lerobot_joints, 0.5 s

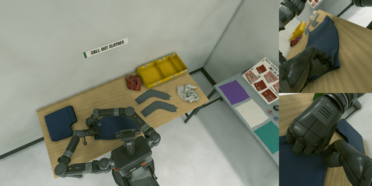R joints 93 -10 -88 58 97 -60 -27, 494 215 18, 0 -8 -100, 0 100 -8, 0, tips 16 51 119, 20 60 126, 3 55 125, -13 52 122, -28 53 109. L joints 91 72 -90 115 118 -58 -58, 393 217 18, 0 -7 -100, 1 100 -7, 0, tips 17 -44 122, 29 -54 124, 5 -54 123, -13 -52 122, -28 -53 109. Torso joints 186. Base. Camera -162 100 1736, 40 -25 -88, -46 -89 4
{"right_j1.pos": 93.1, "right_j2.pos": -9.8, "right_j3.pos": -87.6, "right_j4.pos": 57.6, "right_j5.pos": 97.3, "right_j6.pos": -59.8, "right_j7.pos": -26.5, "right_grip.pos": 0, "right_thumb_x.pos": 15.6, "right_thumb_y.pos": 51.5, "right_thumb_z.pos": 119.0, "right_index_x.pos": 19.9, "right_index_y.pos": 59.8, "right_index_z.pos": 126.0, "right_middle_x.pos": 3.0, "right_middle_y.pos": 55.3, "right_middle_z.pos": 124.8, "right_ring_x.pos": -13.0, "right_ring_y.pos": 52.0, "right_ring_z.pos": 121.8, "right_little_x.pos": -28.0, "right_little_y.pos": 53.1, "right_little_z.pos": 109.3, "left_j1.pos": 90.7, "left_j2.pos": 71.6, "left_j3.pos": -89.8, "left_j4.pos": 115.3, "left_j5.pos": 118.2, "left_j6.pos": -57.9, "left_j7.pos": -58.0, "left_grip.pos": 0, "left_thumb_x.pos": 16.8, "left_thumb_y.pos": -43.8, "left_thumb_z.pos": 121.6, "left_index_x.pos": 28.9, "left_index_y.pos": -53.6, "left_index_z.pos": 124.3, "left_middle_x.pos": 4.8, "left_middle_y.pos": -53.6, "left_middle_z.pos": 123.4, "left_ring_x.pos": -12.7, "left_ring_y.pos": -51.8, "left_ring_z.pos": 121.9, "left_little_x.pos": -28.0, "left_little_y.pos": -53.2, "left_little_z.pos": 109.1, "t1.pos": 185.6, "forward.pos": 0.0, "left.pos": 0.0, "turn_left.pos": 0.0}

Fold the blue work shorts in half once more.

{"right_j1.pos": 97.1, "right_j2.pos": -7.0, "right_j3.pos": -86.6, "right_j4.pos": 61.2, "right_j5.pos": 99.4, "right_j6.pos": -62.0, "right_j7.pos": -24.7, "right_grip.pos": 0, "right_thumb_x.pos": 20.1, "right_thumb_y.pos": 74.0, "right_thumb_z.pos": 104.5, "right_index_x.pos": 19.7, "right_index_y.pos": 35.5, "right_index_z.pos": 115.2, "right_middle_x.pos": 4.2, "right_middle_y.pos": 45.9, "right_middle_z.pos": 119.9, "right_ring_x.pos": -12.9, "right_ring_y.pos": 51.2, "right_ring_z.pos": 121.4, "right_little_x.pos": -27.9, "right_little_y.pos": 53.1, "right_little_z.pos": 109.3, "left_j1.pos": 94.5, "left_j2.pos": 70.3, "left_j3.pos": -87.5, "left_j4.pos": 117.3, "left_j5.pos": 118.9, "left_j6.pos": -60.9, "left_j7.pos": -52.0, "left_grip.pos": 0, "left_thumb_x.pos": 20.2, "left_thumb_y.pos": -75.1, "left_thumb_z.pos": 103.8, "left_index_x.pos": 19.2, "left_index_y.pos": -36.5, "left_index_z.pos": 116.4, "left_middle_x.pos": 4.5, "left_middle_y.pos": -45.8, "left_middle_z.pos": 120.1, "left_ring_x.pos": -12.8, "left_ring_y.pos": -49.9, "left_ring_z.pos": 122.1, "left_little_x.pos": -28.0, "left_little_y.pos": -52.7, "left_little_z.pos": 109.1, "t1.pos": 186.4, "forward.pos": 0.1, "left.pos": 0.1, "turn_left.pos": 0.0}
